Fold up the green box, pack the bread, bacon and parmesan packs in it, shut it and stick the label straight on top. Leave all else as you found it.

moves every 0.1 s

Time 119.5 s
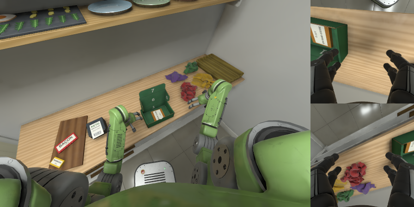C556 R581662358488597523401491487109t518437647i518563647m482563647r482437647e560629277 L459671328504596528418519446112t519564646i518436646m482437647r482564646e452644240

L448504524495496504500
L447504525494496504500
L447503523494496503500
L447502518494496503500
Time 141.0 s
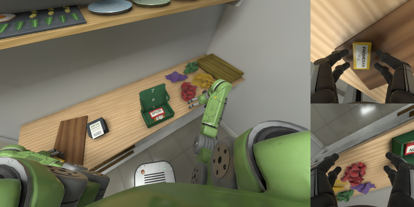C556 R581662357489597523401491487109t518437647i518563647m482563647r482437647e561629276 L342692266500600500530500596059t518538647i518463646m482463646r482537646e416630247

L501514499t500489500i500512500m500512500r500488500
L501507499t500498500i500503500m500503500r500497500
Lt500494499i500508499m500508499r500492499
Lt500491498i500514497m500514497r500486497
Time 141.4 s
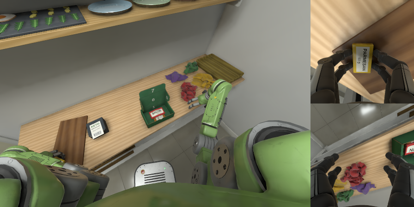C556 R581662357489597523401491487109t518437647i518563647m482563647r482437647e560629276 L342695266500600500529500596044t518531646i518471646m482470646r482530646e416631247

Lt500489498i500514497m500515497r500485497
hold
hold
Lt500492498
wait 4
L501496499
L501489499
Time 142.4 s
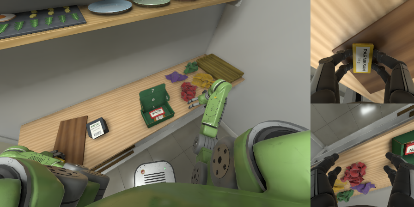C556 R581662358489597523401491487109t518437647i518563647m482563647r482437647e561629276 L342694266500600500530500596042t518530646i518472646m482472646r482529646e417631247

L500476499
L501469499500500501500
L501476499
L501489499
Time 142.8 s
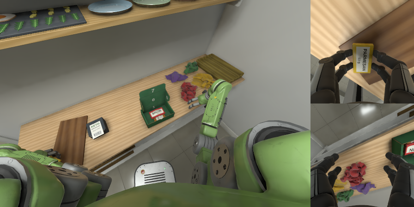C556 R581662357489597523401491487109t518437647i518563647m482563647r482437647e561629276 L342684266499600500530500596042t518530646i518472646m482472646r482529646e417629246

hold
hold
hold
hold
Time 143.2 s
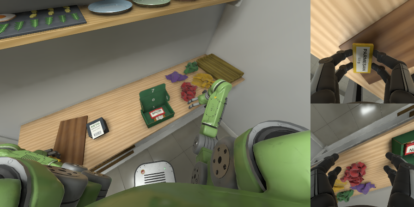C556 R581662357489597523401491487109t518437647i518563647m482563647r482437647e561629276 L342684266499600500530500596042t518530646i518472646m482472646r482529646e417628246

L512493518501498501500
L523487537502495503500
L529485547502494503500
L530485546502494503500
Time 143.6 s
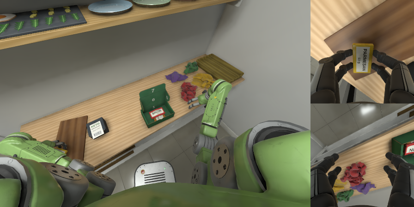C556 R581662358489597523401492487109t518437647i518563647m482563647r482437647e561629276 L350680281495600502523499597042t518530646i518472646m482472646r482529646e422630249

L532486545504494503500
L534488542505494503500
L535488541505494502500
L536488541505494502500
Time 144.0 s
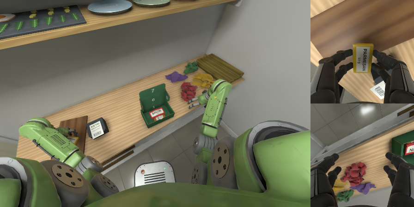C556 R581662357489597523401491487109t518437647i518563647m482563647r482437647e561629276 L364675299490599507515495599042t518530646i518472646m482472646r482529646e431631251

L537489540505494502500
L538491539505494501500
L540495537504494499500
L542498536504494498500
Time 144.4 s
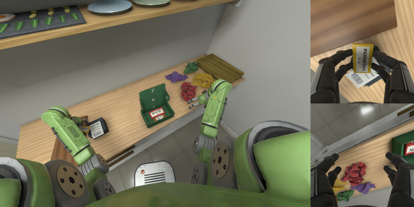C556 R581662357489597523401491487109t518437647i518563647m482563647r482437647e560629276 L380672315488599511506489599042t518530646i518472646m482472646r482529646e436633253

L543499535503494497500
L544499533503494496500
L546499530503494496500
L548499526502494496500
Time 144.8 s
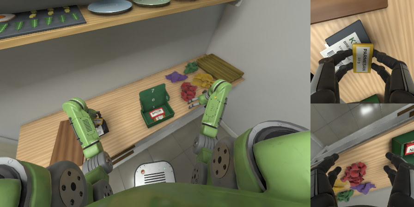C556 R581662357489597523401491487109t518437647i518563647m482563647r482437647e561629276 L399672329491599514497486599042t518530646i518472646m482472646r482529646e440634256

L549499523502494496500
L550499521502494496500
L552499518503495496500
L551499512503495496500
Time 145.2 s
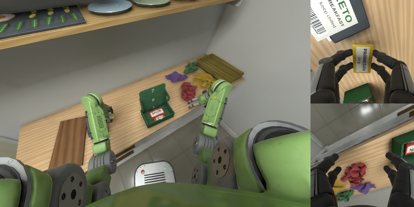C556 R581662357489597523401491487109t518437647i518563647m482563647r482437647e560629276 L420672338495599516488483598042t518530646i518472646m482472646r482529646e445635258

L551499498504494496500
L550497484506494496500
L551497476507494495500
L551497474506495495500
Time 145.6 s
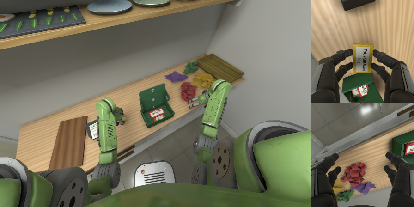C556 R581662357489597523401491487109t518437647i518563647m482563647r482437647e560629276 L439671334497597523479477595042t518529646i518472646m482472646r482529646e450638248

L550497475505495495500
L550497477504495494500
L551497479503495493500
L551497483501495493500
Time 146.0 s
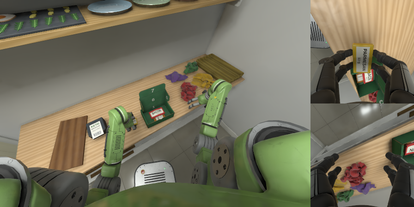C556 R581662358488597523401491487109t518437647i518563647m482563647r482437647e560629276 L460670325502596529470473592042t518529646i518472646m482472646r482529646e452640236

L551497494498495494500
L551499506496494495500
L551500517494494496500
L550501523492495497500
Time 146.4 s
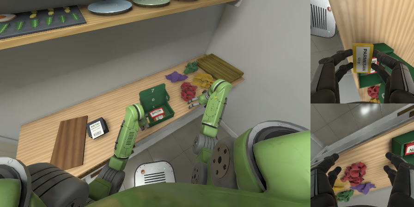C556 R581662358489597523401491487109t518437647i518563647m482563647r482437647e560629277 L485670328506597524460481590042t518529646i518472646m482472646r482529646e454640244

L549501526492495498500
L545501527492495498500
L534500533493496499500
L522499539494498501500
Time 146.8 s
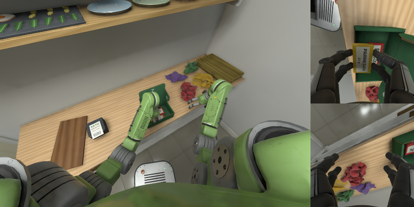C556 R581662357489597523401491487109t518437647i518563647m482563647r482437647e560629276 L500670338506599514454491588042t518529646i518472646m482472646r482529646e464635264

L514500543495500502500
L510503543496500502500
L507511534496500502500
L503521523496500502500
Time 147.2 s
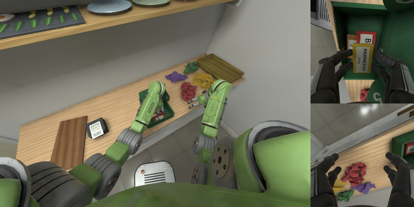C556 R581662357489597523401491487109t518437647i518563647m482563647r482437647e560629275 L506674355502600505454497589042t518529646i518472646m482472646r482529646e472627281

L500530511496501502500
L498534504497500501500
L497530500498500501500
L497522499499500500500
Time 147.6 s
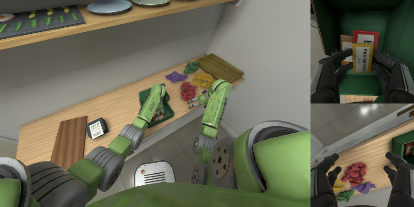C556 R581662357488597523401491487109t518437647i518563647m482563647r482437647e560629276 L506687357500600500454500589042t518529646i518472646m482472646r482529646e474625286

L498511500
hold
hold
hold
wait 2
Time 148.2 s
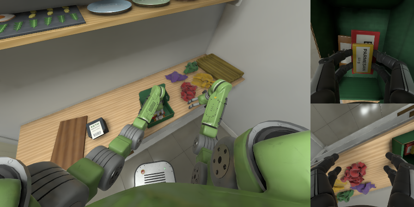C556 R581662357488597523401491487109t518437647i518563647m482563647r482437647e560629276 L506689357500600500454500589042t518529646i518472646m482472646r482529646e474626286

L498499498
L497499498
hold
hold
hold
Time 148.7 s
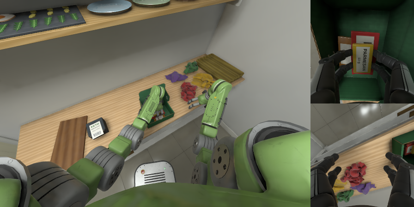C556 R581662357488597523401491487109t518437647i518563647m482563647r482437647e560629276 L506689357500600500454500589042t518529646i518472646m482472646r482529646e474626286

R497497502501500500500 L499498498t500496499i500506499m500506499r500493499
R495496506502499500500 L499495498t500499500i500501500m500501500r500499500
R494495507503499500500 L499483498501500500500t500501500i500499500m500499500r500501500
R493495507503499501500 L500470498503500499500t500502500i500498500m500499500r500502500
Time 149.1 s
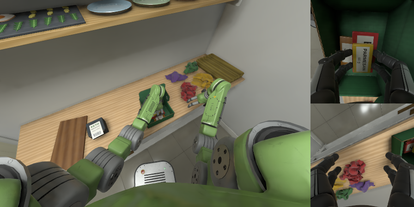C556 R579661359488596525401491486109t518437647i518563647m482563647r482437647e560629276 L505686356500600500454500589044t518531646i518471646m482470646r482530646e473626285

R493494507503499501500 L501462497504500498500t500502500i500498500m500498500r500502500
R494494507502498500500 L500464492504499498500t500503500i500498500m500497500r500503500
R494495507502499500500 L499472475504493497500t500508500i500491500m500491500r500508500
R494496507503499500500 L498482458505486495500t500513500i500486500m500486500r500513500
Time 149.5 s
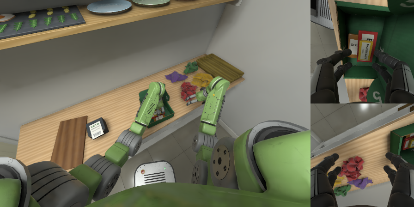C556 R577660363487595527402491484109t518437647i518563647m482563647r482437647e560628278 L506672352503600507451496587051t518535646i518467646m482467646r482534646e472628280

R494495507503499501500 L496488449505482494500t500516500i500482500m500483500r500516500
R493494506503499501500 L491489449505482494500t500511500
R493495506503499500500 L479492456504481495500r500507500
R494495507503499500500 L467496465503481496500
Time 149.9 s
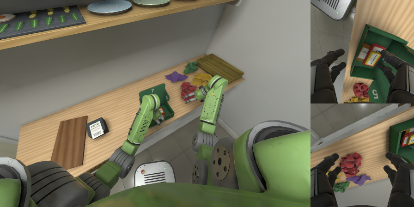C556 R575658367486594531402491482109t518437647i518563647m482563647r482437647e560629280 L502667334509598517430494571083t518550647i518450646m482451647r482549647e464637261

R494495509502498500500 L457499471503481496500
R494496509502499501500 L452499474503481496500r500501500
R494496507503499501500 L450500474503481497500
R494495506503499500500 L450500476503480497500
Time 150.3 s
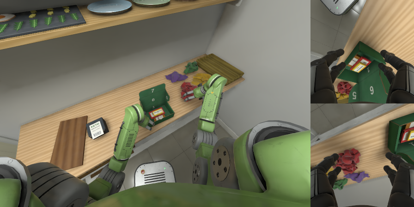C556 R572656371484593534403491480109t518437647i518563647m482563647r482437647e560628281 L482666321509596525412496547084t518550647i518450646m482450646r482550647e454641243

R494494506503499500500 L452500483503480496500
R494495507503499500500 L455500494502481496500
R494496508503499501500 L460501513500481495500
R495496508502499501500 L465502529499481494500
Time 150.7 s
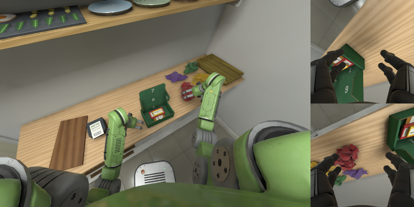C556 R570654375483591537403491478109t518437647i518563647m482563647r482437647e560628284 L464666323509595530402503521084t518550647i518450646m482450646r482550647e451642236

R495496509502499500500 L467502539498481493500
R495496508502499500500 L468502540498482493500
R494495507503499501500 L468501539498482493500
R494494506503498501500 L468500538499481493500
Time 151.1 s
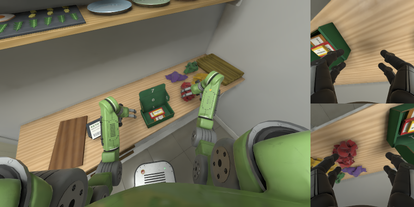C556 R568653378482590540403491476109t518437647i518563647m482563647r482437647e560628284 L451667339511595529401514494084t518550647i518450646m482450646r482550647e451642250

R494494506503498500500 L468500538499481493500
R495495506502499500500 L470500536499483494500
R496497504 L481500523499489496500
R498499501501500500500
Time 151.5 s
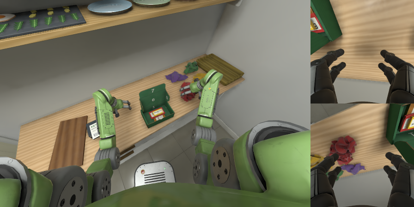C556 R566652380481589541404491474109t518437647i518563647m482563647r482437647e560627286 L441668352513595529406521474084t518550647i518450646m482450646r482550647e447639263

L500499500
hold
hold
hold
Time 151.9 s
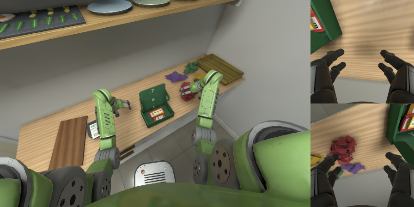C556 R566651380481589542404492474109t518437647i518563647m482563647r482437647e559628286 L441667352513595530406521475084t518550647i518450646m482450646r482550647e447639264

L500500499
L501501500
L501500499
hold
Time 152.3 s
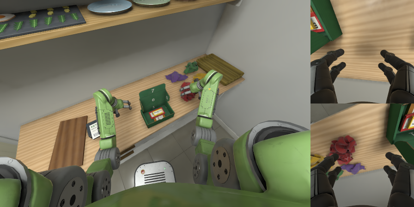C556 R566652380481589542404492474109t518437647i518563647m482563647r482437647e560628286 L442668352513595530405521475084t518550647i518450646m482450646r482550647e447640263

hold
hold
B499496505
B495486519
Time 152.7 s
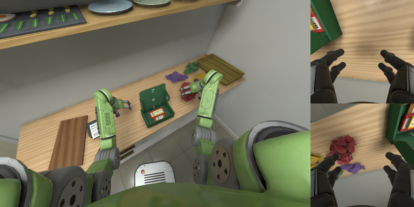C556 R566651380481589542404492474109t518437647i518563647m482563647r482437647e560628286 L442668352513595530406521475084t518550647i518450646m482450646r482550647e447640264

B490472537
B486461552
B485457557
B486461551
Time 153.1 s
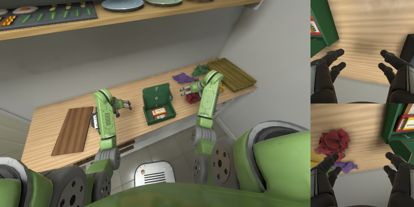C556 R567651380481589542404492474109t518437647i518563647m482563647r482437647e559628286 L442667352513595530405521475084t518550647i518450646m482450646r482550647e446640265

B490472537
B495487518
hold
hold
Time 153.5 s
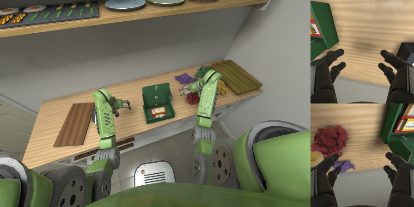C556 R564652381481589542404491474109t518437647i518563647m482563647r482437647e557628286 L440668352512595530405520475084t518550647i518450646m482450646r482550647e445640264

hold
hold
hold
hold
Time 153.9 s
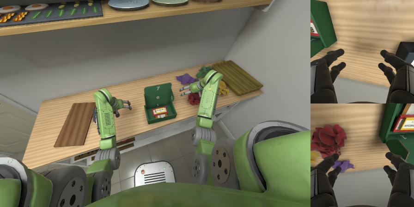C556 R566651380481589542404492474109t518437647i518563647m482563647r482437647e560628286 L442668352513595530405521475084t518550647i518450646m482450646r482550647e447640263

hold
hold
hold
hold
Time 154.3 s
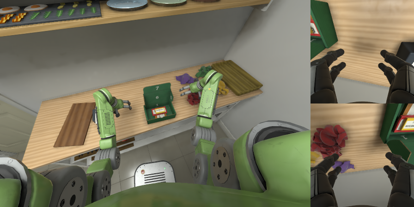C556 R566652380481589542404492474109t518437647i518563647m482563647r482437647e559628286 L442668352513595530405521475084t518550647i518450646m482450646r482550647e447640263

R489480503501500498500t500495500i500505500m500505500r500495500 L514504489t500505500i500495500m500495500r500505500
R480462508502500497500t500489500i500511500m500511500r500490500 L531507479t500510500i500490500m500489500r500510500
R475452511502500497500r500490500 L540510474500500501500t500512500i500488500m500488500r500512500
R474454510501500497500 L539510475499500501500
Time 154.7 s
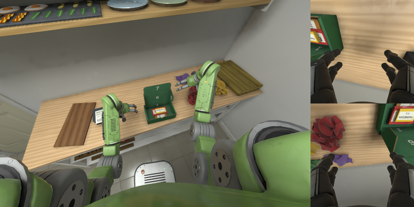C556 R558637384484589544403496474126t518427647i518574647m482574647r482426646e557623291 L454671344512595530405520474105t518561647i518439647m482439647r482560647e450642256

R471456510501500496500 L538511476
R468461508501500497500 L537511477499501500500
R461473501501500498500 L537512477
R455484493 L537511476
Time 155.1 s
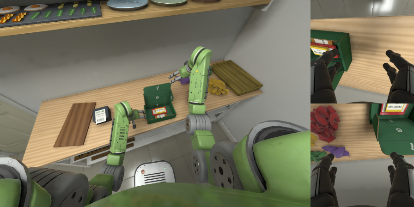C556 R544624386488589545403500475126t518426647i518574647m482574647r482426647e551615297 L470676335511595529405518475110t518563647i518437646m482438647r482563647e453644247

R451494487 L537510475500500500500
R449497485500500500500 L537511476
R448500485 L537515481
R447500486499500500500 L535521488502500498500
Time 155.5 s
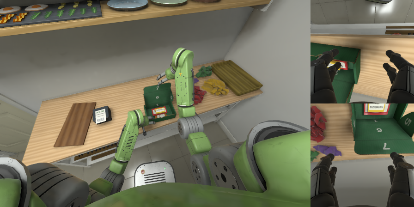C556 R523623381489589545403501475126t518426647i518574647m482574647r482426647e542616295 L485681327510595529405518474110t518563647i518437646m482437647r482563647e453645241

R447501487 L532527494504500497500
R451500487 L529529497505500496500
R469500490 L518520499
R489499495 L507507499
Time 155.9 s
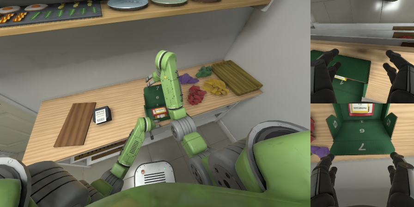C556 R507623377489589544403501475126t518426647i518574647m482574647r482426647e534616293 L495691326513593534406522475110t518563647i518437646m482437647r482563647e452647237

hold
hold
R501499499 L500499500
hold
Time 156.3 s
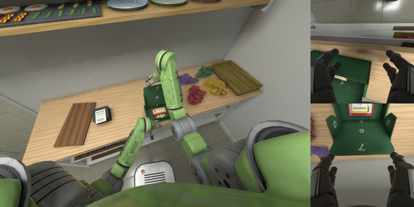C556 R506623377489589544403500475126t518426647i518574647m482574647r482426647e534616293 L495691326514593534406523475110t518563647i518437646m482437647r482563647e452647237

L499499500
L499499500
hold
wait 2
R502510498498500499500 L500499503
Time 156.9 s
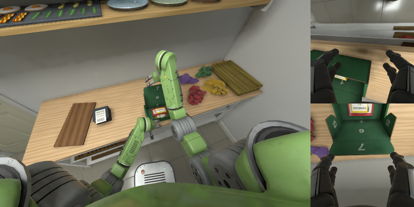C556 R507623377489589544403500475126t518426647i518574647m482574647r482426647e534616293 L495691326514593534406523475110t518563647i518437646m482437647r482563647e452647238

R503521498496500499500 L499499506
R502528499 L499500508
R502526497 L500500507
R504518485 L500499504
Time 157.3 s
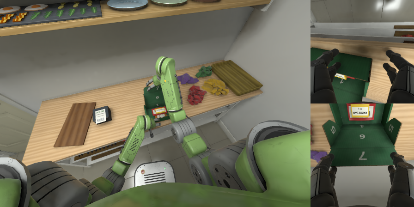C556 R507632377489591541403500475126t518426647i518574647m482574647r482426647e535620291 L495691329514593534406523475110t518563647i518437646m482437647r482563647e453647240

R507509471
R509505464
R509506464 L500499499
R508509466498500499500 Lm500499500
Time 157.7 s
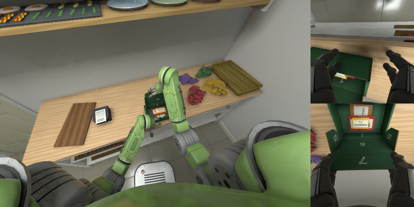C556 R511636364489590542403500475126t518426647i518574647m482574647r482426647e539626280 L495691330514593534406523476110t518563647i518437646m482437647r482563647e453646241

R508511467
R508513468498500499500r500501500
R508515468498500499500 L497499498
R507515473497500499500 L483494488497500502500
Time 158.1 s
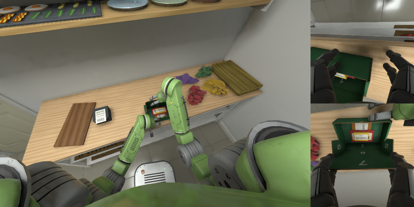C556 R514642351490591539403500475126t518426647i518574647m482574647r482426647e543630268 L494691330514593534406523476110t518563647i518437646m482436647r482563647e453646240

R505514479 L467488479494501504500m500501500
R504513483498500500500e507503483 L457482480493501504500e496498492
R503514484498500500500m500499500 L453479488493501504500e499498499
R504515485498500499500 L456479497493500504500e502497509
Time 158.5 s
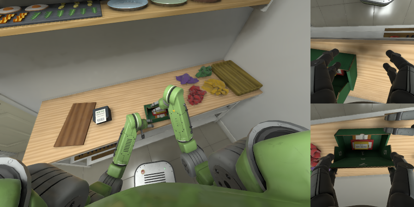C556 R516648344490592537403500475126t518426647i518574647m482574647r482426646e546632261 L478684324510596525404516475110t518563647i518437646m482437647r482563647e452646237

R504516485e503504491 L461481507493500504500e504494518
R504516486498500499500 L471485524495500503500
R504517487 L480489540496501501500
R503518488 L485492549497501500500
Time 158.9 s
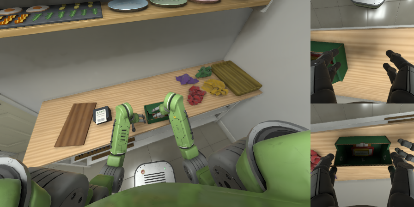C556 R518655338491593535403500475126t518426647i518574647m482575646r482426646e548636255 L466679332507598518404512475110t518563647i518437646m482437647r482563647e453644249

R503518488499499500500 L487492551498500499500
R503518488 L489493551499500499500
R503518489501500500500 L494494550499500499500
R502519490502500500500m500498501 L505498548
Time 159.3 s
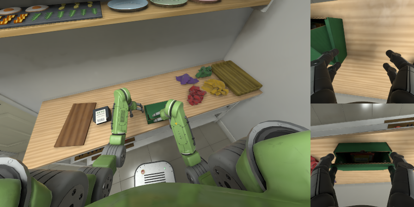C556 R519663333491593535403500474126t518426647i518574647m482575646r482426646e551638248 L461677353509599515404513475110t518563647i518437646m482437647r482563647e453638270

R502520490502500500500 L516502547
R502520492502500501500 L524505546
R502520493503500501500 L527507545
R502521494503500501500 L528514536
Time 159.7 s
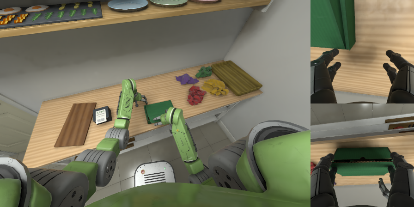C556 R519671330490592538403500475126t518426647i518574647m482574647r482426646e554640240 L469679373509599514404512475110t518563647i518437646m482437647r482563647e457629288

R502521494503500500500 L527520525
R501521495503500500500 L523523508
R500521495504500501500m500499500 L516519496
R501521496510500503500m500499500 L509512492
